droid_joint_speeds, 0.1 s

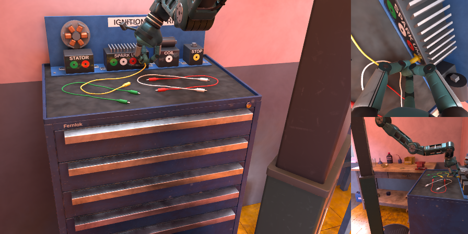R joints 39 42 54 35 -97 51, 563 -306 1012, 35 -22 -91, -11 -97 20, 1, tips 0 -6 150, -10 -6 133, -8 5 150. Torso joints 839. Base. Camera -199 643 1418, 48 -74 -47, -83 -56 5

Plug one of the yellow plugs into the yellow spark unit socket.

[0.00, -0.10, 0.21, 0.00, -0.09, 0.06, 0.98, 0.000, 0.000, 0.000, 0.000, 0.000, 0.000, 0.000, 0.000, 0.000, 0.000, 0.000, 0.000, 0.00]
